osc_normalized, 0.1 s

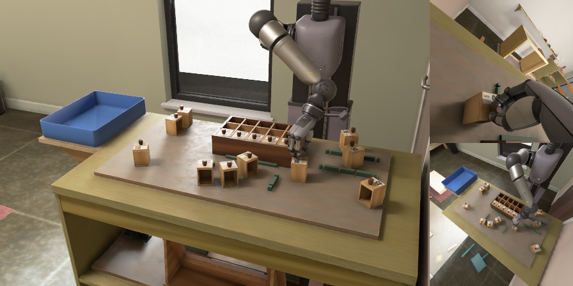R 531 63 91, 0 0 -100, 87 -50 0, 5, tips 13 30 104, 21 48 105, 5 48 105, -8 34 53. Base. Camera 1660 297 721, -81 -37 -46, -40 92 -3

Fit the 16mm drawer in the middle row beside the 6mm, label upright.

[0.001, 0.000, 0.093, 0.000, 0.000, 0.000, 1.00, 0.000, -0.006, 0.005, -0.001, -0.006, -0.002, 0.000, 0.000, 0.000, 0.000, 0.000, -0.007, 0.000, 0.000, 0.000]
